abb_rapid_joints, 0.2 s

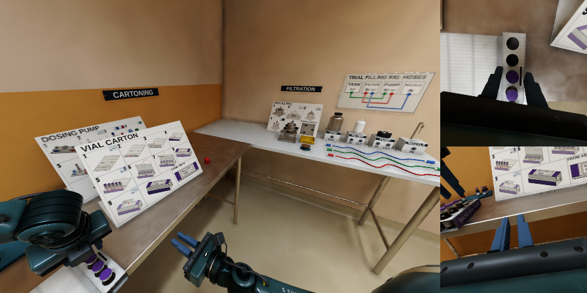R joints 10 32 -53 115 -50 -15 -103, 435 5 13, 74 67 1, 67 -74 0, 14. L joints 114 46 -118 126 74 -81 -65, 426 216 76, 34 22 -91, 56 -83 1, 38. Torso joints 357. Base. Camera 117 -28 459, 87 -28 -41, -31 -95 0
T_ROB_R: MoveAbsJ [9.9,32.2,-52.7,115.1,-50.3,-15.2,-103.4], vmax, fine, tool0;
T_ROB_R: g_MoveTo 13.9;
T_ROB_L: MoveAbsJ [113.8,46.4,-118.2,126.5,73.9,-80.9,-65.5], vmax, fine, tool0;
T_ROB_L: g_MoveTo 38.1;
Set_torso [357.2];
Set_base [0.0,0.0,0.0];

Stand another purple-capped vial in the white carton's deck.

T_ROB_R: MoveAbsJ [10.0,32.2,-52.8,115.1,-50.2,-15.3,-103.4], vmax, fine, tool0;
T_ROB_L: MoveAbsJ [115.3,50.3,-118.1,123.2,74.9,-79.9,-74.3], vmax, fine, tool0;
Set_base [0.1,-0.1,0.0];
